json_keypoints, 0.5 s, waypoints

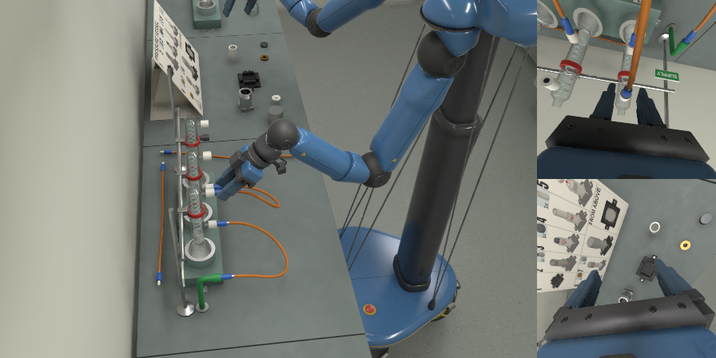R 491 -666 1083, 37 -10 -93, -80 -54 -25, 94. L 610 280 1112, 67 0 -74, 0 100 0, 38. Base. Camera 643 1377 2213, -10 -71 -70, -99 12 1
{"right": {"points": [447.2, -653.3, 1194.1, 536.6, -634.8, 1097.6, 445.5, -696.8, 1068.6]}, "left": {"points": [529.5, 280.3, 1201.0, 609.9, 309.6, 1112.0, 610.0, 251.3, 1112.0]}, "base": [0.0, 0.0, 0.000]}

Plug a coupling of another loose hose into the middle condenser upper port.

{"right": {"points": [447.4, -653.5, 1229.3, 536.8, -634.9, 1132.9, 445.7, -697.0, 1103.8]}, "left": {"points": [529.0, 280.1, 1235.7, 609.5, 309.4, 1146.7, 609.6, 251.1, 1146.7]}}
